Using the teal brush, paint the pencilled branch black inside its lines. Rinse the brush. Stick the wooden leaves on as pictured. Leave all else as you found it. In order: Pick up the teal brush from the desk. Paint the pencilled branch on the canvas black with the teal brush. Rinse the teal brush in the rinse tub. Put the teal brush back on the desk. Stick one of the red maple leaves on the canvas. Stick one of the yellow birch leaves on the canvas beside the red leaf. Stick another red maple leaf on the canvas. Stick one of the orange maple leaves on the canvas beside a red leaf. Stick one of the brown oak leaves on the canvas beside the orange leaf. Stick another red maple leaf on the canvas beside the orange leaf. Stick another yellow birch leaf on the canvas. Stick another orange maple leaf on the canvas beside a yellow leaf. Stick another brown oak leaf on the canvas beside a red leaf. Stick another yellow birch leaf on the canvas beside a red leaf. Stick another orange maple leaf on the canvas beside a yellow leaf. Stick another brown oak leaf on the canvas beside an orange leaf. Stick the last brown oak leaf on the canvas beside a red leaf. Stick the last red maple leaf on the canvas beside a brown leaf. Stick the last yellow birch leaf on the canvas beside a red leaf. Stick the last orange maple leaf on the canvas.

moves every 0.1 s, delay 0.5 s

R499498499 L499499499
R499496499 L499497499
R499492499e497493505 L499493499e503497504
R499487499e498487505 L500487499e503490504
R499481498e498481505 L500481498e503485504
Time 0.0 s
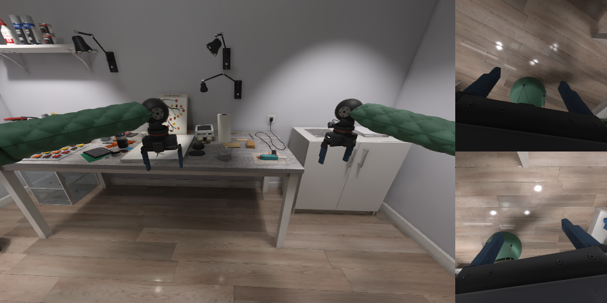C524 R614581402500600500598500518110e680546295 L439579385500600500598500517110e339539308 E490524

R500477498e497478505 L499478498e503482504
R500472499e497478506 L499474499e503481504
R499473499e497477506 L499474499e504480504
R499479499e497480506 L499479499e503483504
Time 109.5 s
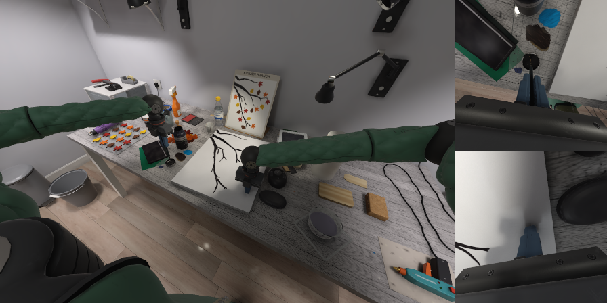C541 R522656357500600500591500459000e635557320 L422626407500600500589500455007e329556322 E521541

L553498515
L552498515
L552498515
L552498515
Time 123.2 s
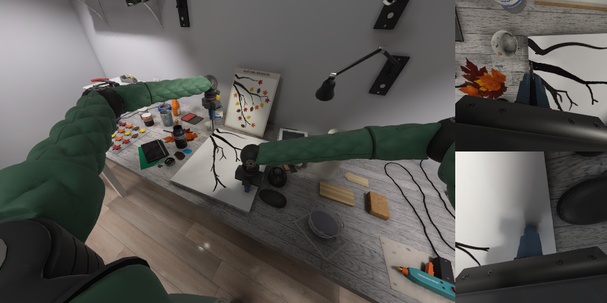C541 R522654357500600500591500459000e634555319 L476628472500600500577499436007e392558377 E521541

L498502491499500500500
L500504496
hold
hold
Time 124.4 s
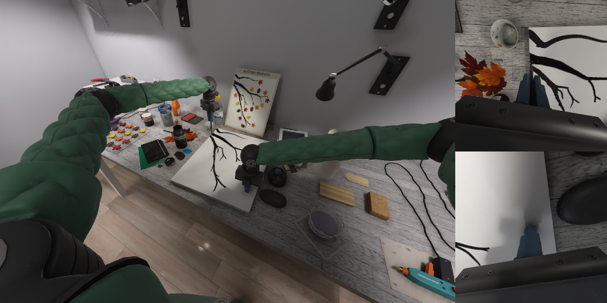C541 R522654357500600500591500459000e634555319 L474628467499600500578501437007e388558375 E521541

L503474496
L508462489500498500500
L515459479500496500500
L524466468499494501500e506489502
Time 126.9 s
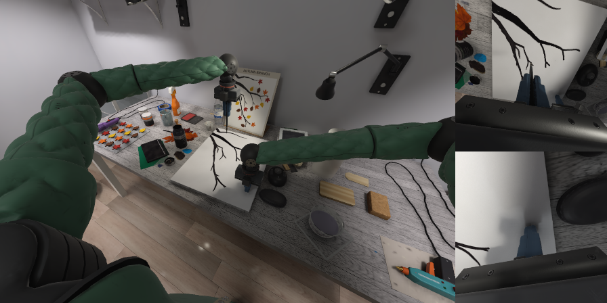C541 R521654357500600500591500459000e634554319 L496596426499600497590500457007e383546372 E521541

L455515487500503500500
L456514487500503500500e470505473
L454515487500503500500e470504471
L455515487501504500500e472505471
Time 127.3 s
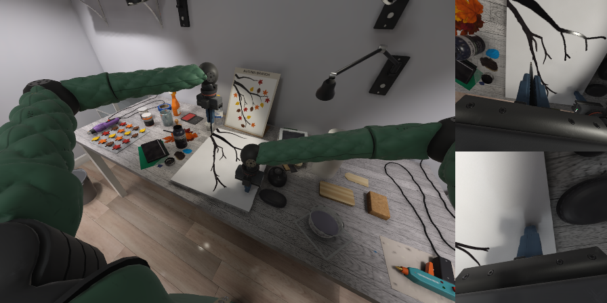C541 R522654357500600500591500459000e634555319 L477603421499600498588500452007e365549362 E521541

L456515487501504500500
L455514488500503500500
L455515487500503500500
L459514488500503500500
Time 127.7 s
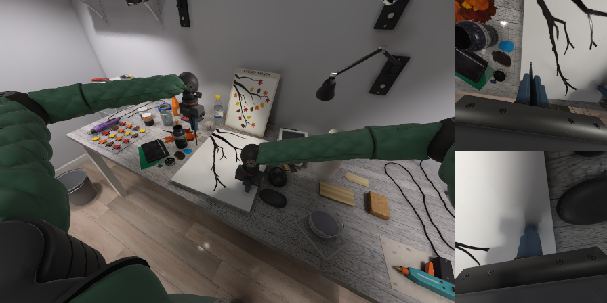C541 R522654357500600500591500459000e635555319 L457611416499600499585500447007e350552349 E521541

L467510490501503500500
L476507493
L488503496
hold
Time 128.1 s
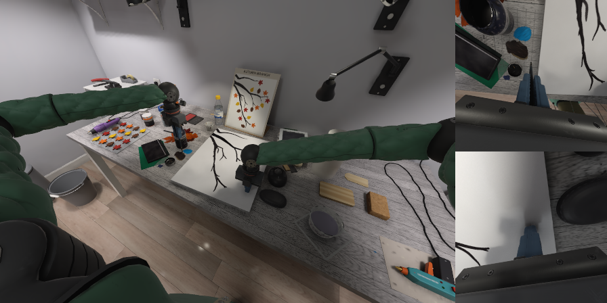C541 R522654357500600500591500459000e635555319 L436618411500600499582500443007e336555334 E521541

hold
hold
L501505499
L501512499
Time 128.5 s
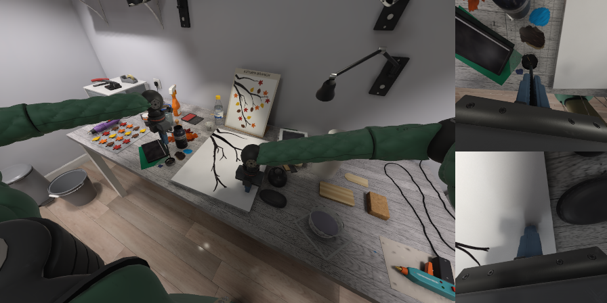C541 R522654357500600500591500459000e635555320 L422623407500600500580500440007e328556322 E521541

L500514498
L500512498
L501507499
L501500499
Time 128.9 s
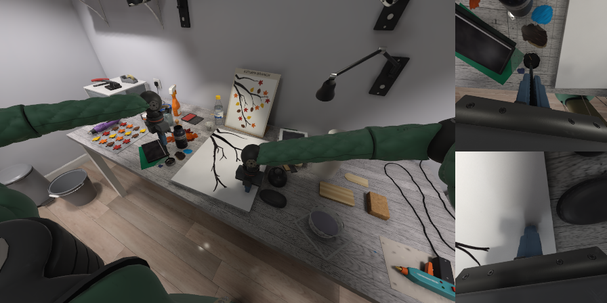C541 R522655357500600500591500459000e635555320 L421624407500600500580500440007e328556321 E521541

L500488499
L502478501
L511475510
L522478521e519497531
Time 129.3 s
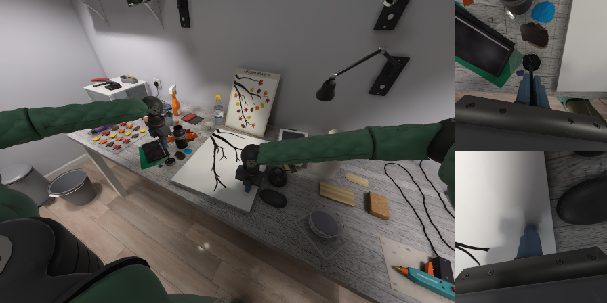C541 R522654357500600500591500459000e635555320 L421630407500600500580500440007e328557322 E521541

L530487530e526496540
L533494535
L535498536500500500500
L534499534
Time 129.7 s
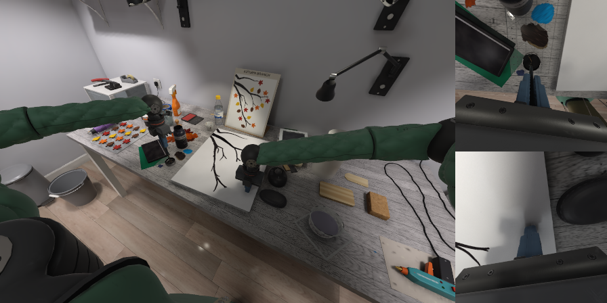C541 R522655357500600500591500459000e635555319 L421628407500600500580500440007e328556322 E521541

L533498534
L535498536501499500500e539500539
L534498535
L535497536
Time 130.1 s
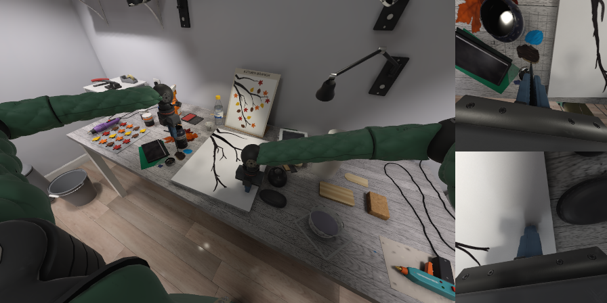C541 R522654357499600500591500459000e635555320 L433621420500600500580500440007e338555336 E521541

L535498535
L535499536
L534498535e547501530
L534498535501499500500e552500531
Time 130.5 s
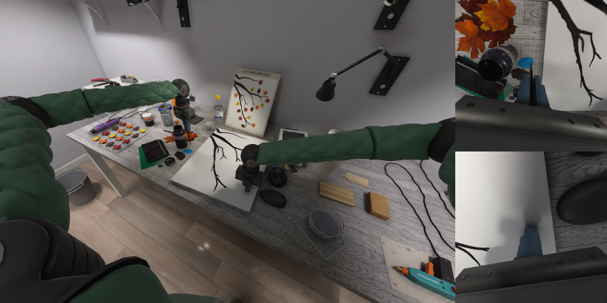C541 R522654357500600500591500459000e635555319 L447621435500600499580499440007e353555352 E521541

L534497535
L531500532
L523504523
L513508513
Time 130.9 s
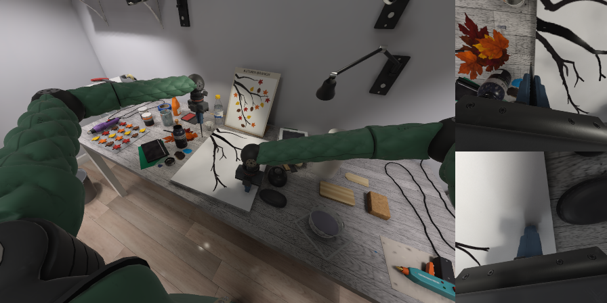C541 R522654357500600500591500459000e635555319 L463620452500600499580500440007e370555365 E521541

L505505505
hold
L500498498
hold
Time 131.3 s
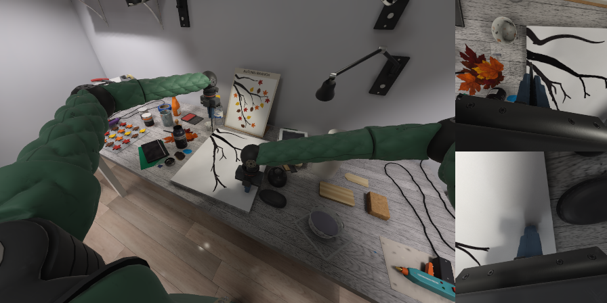C541 R522654357500600500591500459000e634555319 L477621467500600499581500441007e389556375 E521541

L499499498
L494502493
L489506487
L491507489e497504499
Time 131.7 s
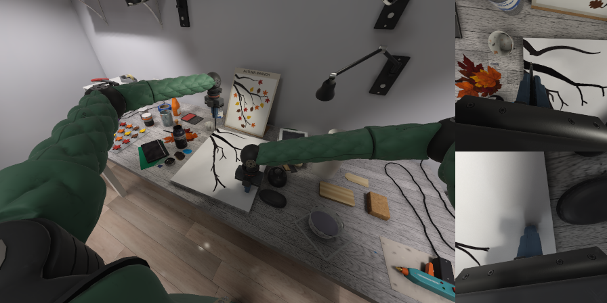C541 R522654356500600500591500459000e634555319 L480624471500600500581500441007e394557377 E521541

L495506495499499501500
L500503498
L502500498500500500500
L503500496
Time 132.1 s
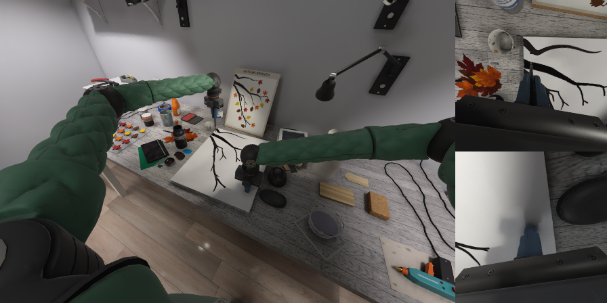C541 R521654356500600500591500459000e634555319 L479625470500600500581500441007e392558377 E521541

L506500494
L509500493
L509500493
L506500495
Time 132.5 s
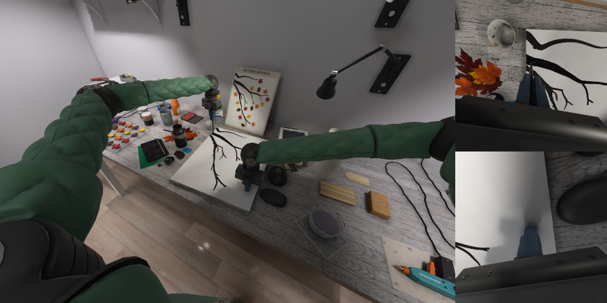C541 R522653356500600500591500459000e634554319 L477626467499600499581500442007e390556376 E521541

L504499496
L506495493499502499500
L511492487499505500500
L521493477500509500500
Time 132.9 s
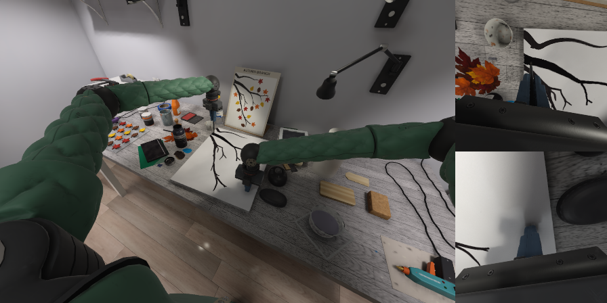C541 R522653357500600500591500459000e634554319 L479626466499600500581501442007e390556376 E521541

L531496467500513500500e510501504
L535498463500514500500e511501504
L534498464500514500500e513504505
L529500468500512500500e513506505
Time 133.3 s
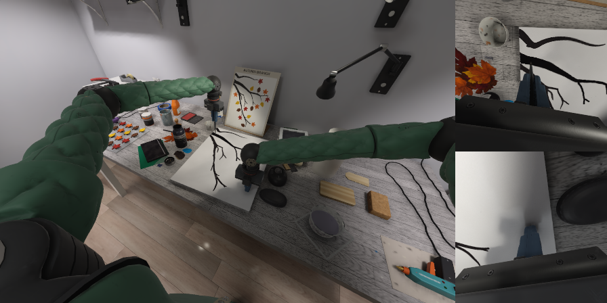C541 R522653357500600500591500459000e634554319 L481626464500600500581500441007e390556376 E521541

L522501476499509500500e513505505
L513502486499506500500e512504505
L506504494
L501502498
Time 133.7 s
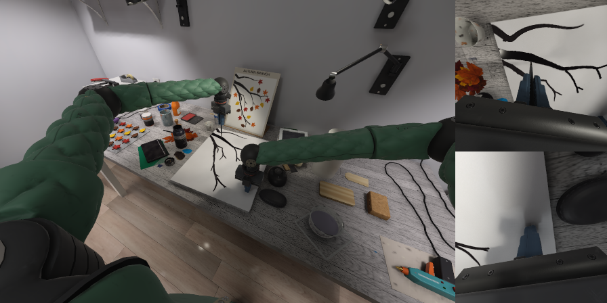C541 R522655357500600500591500459000e634555319 L492626452499600500569500428007e391557376 E521541

hold
L502499496
L505499492500498500500
L508499489500496500500
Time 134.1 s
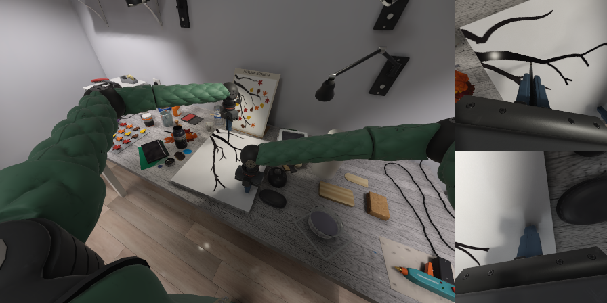C541 R522654357500600500591500459000e634555319 L502627442499600499558500418007e394557377 E521541

L509499488500495500500
L509499488500496500500
L510499488500499499500
L509499488499505499500
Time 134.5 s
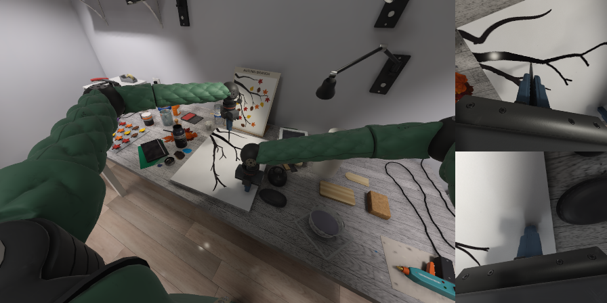C541 R522653357500600500591500459000e634554319 L502627441499600499558500418007e394557377 E521541

L508499489499510500500
L507499490500512500500
L506499490500512500500e507501503
Re497503502 L505499489499510500500e507501502
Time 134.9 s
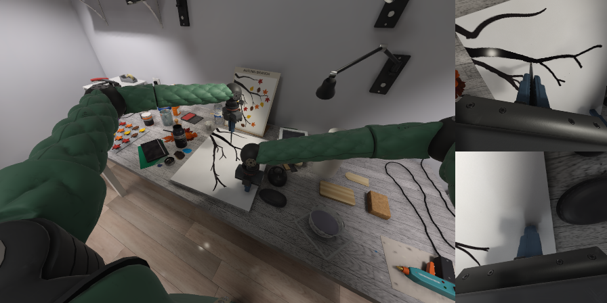C541 R522653357500600500591500459000e634554319 L506627436499600500563501422007e395557378 E521541

L505499489499507500500e506503502
L503499492
hold
L501495499500497500500
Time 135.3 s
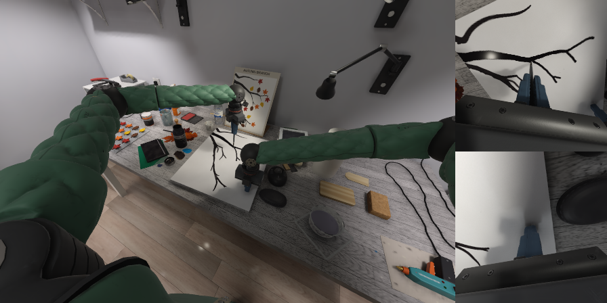C541 R522653357500600500591500459000e634554319 L509627432499600500553500415007e396557378 E521541

L502491500500494500500
L503492500500489500500
L504496501500484500500
L504499501500483500500
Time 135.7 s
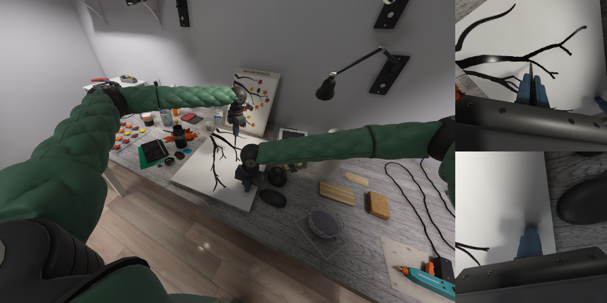C541 R521654357500600500591500459000e634554320 L511627429499600500543500410007e396557378 E521541

L504499501500483500500
L504498501501482500500
L504498501501482500500e509502503
L503499501500483500500e509502503
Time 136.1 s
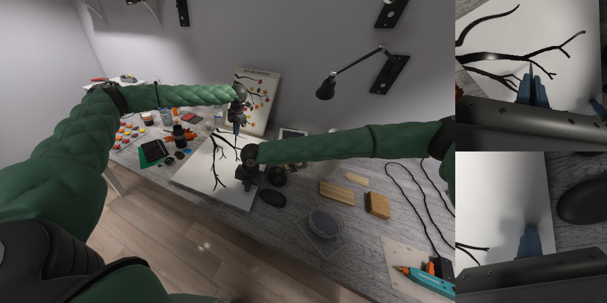C541 R521654357500600500591500459000e634554319 L511625429499600499552500414007e396556378 E521541

L503499501500483500500
L503500500500485500500
L503499500500489500500
L502502500500494500500
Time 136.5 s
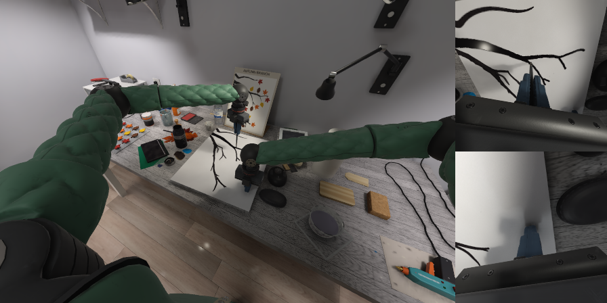C541 R521654357500600500591500459000e634554319 L513625430500600499570500429007e398557379 E521541

L501504499500497500500
hold
hold
L503499497
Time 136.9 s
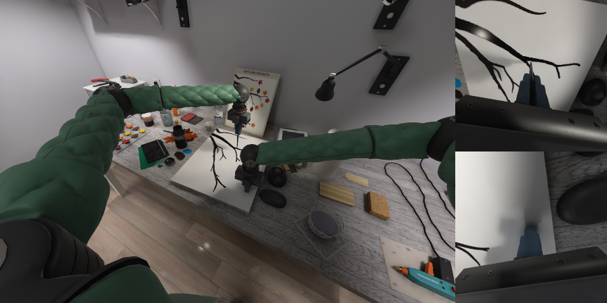C541 R521654357500600500591500459000e633554320 L514626431500600500586500450007e399558379 E521541

L507499496
L511499494e515502505
L512499493500501500500e515500505
L513499493500502500500
